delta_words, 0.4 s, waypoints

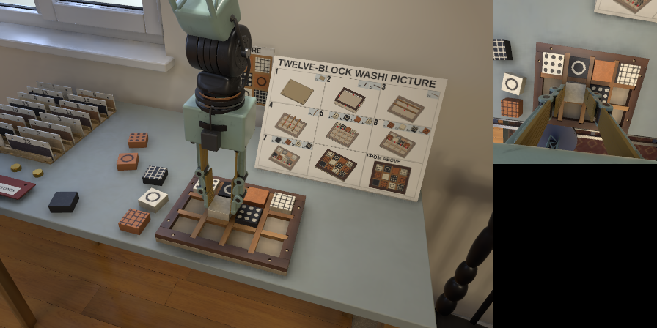R -39 553 600, 0 100 0, 96 0 -29, 49. Camera 614, 2 60 80, 100 -3 0

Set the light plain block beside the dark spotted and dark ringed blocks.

R down 9 close 9
